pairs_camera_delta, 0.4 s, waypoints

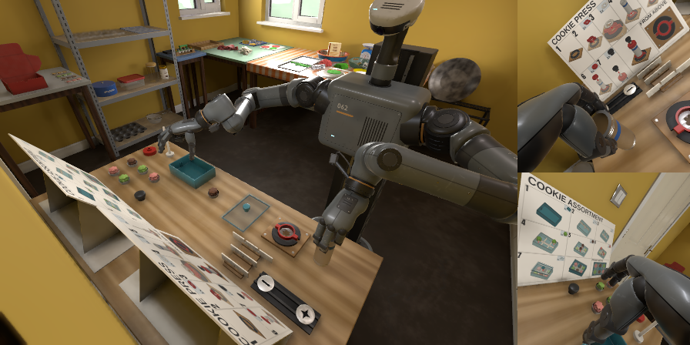R -282 -70 853, -33 82 47, -94 -26 -21, 86, tips 16 -5 124, 28 97 125, 6 98 125, -13 40 67. L 173 162 619, -2 79 62, 66 -46 60, 38, tips 16 -19 123, 26 -73 124, 6 -73 124, -13 -40 60. Base. Camera 647, 2 -79 -62

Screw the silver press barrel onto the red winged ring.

R: position x=+1 y=+0 z=-1 grip=+1 thumb thumb_x=+0 thumb_y=-1 thumb_z=+0 index index_x=+0 index_y=+0 index_z=+0 middle middle_x=+0 middle_y=+1 middle_z=+0 ring ring_x=+0 ring_y=+0 ring_z=+0 | L: position x=+0 y=-9 z=-7 rotation rx=+0.1 ry=+0.1 rz=-0.1 grip=-14 thumb thumb_x=+2 thumb_y=-19 thumb_z=-4 index index_x=-1 index_y=+10 index_z=-2 middle middle_x=+0 middle_y=+10 middle_z=-3 ring ring_x=+0 ring_y=-1 ring_z=-3
